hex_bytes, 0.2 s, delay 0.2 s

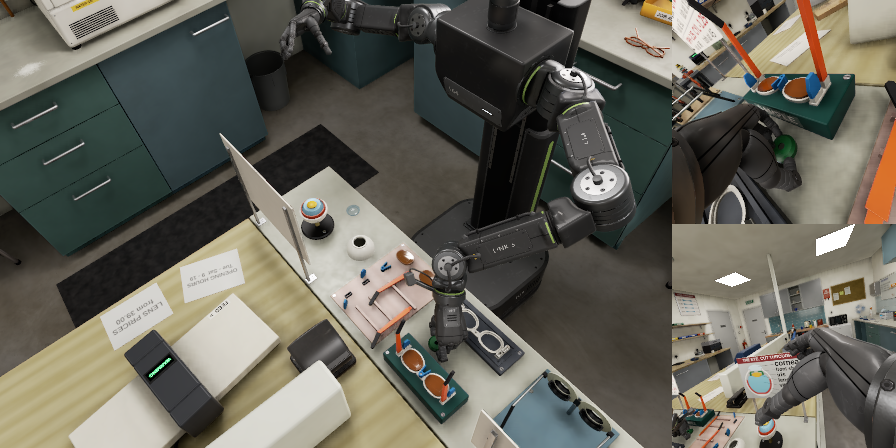R -148 663 1008, 23 42 -88, -82 -39 -40, 81, tips 13 -10 103, 18 89 104, 3 90 105, -11 90 102, -24 88 86. L 81 1024 435, -21 98 -3, -12 0 99, 19, tips 13 -18 90, 14 -62 91, 5 -37 59, -8 -34 52, -18 -33 47. Base. Camera 1021, -10 79 60, 99 13 0

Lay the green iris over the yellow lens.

8008008008008008000008008008008008008008008008008008008008008008008168077CA800800800CE2800800800800800800800800800800800800800800800800800800
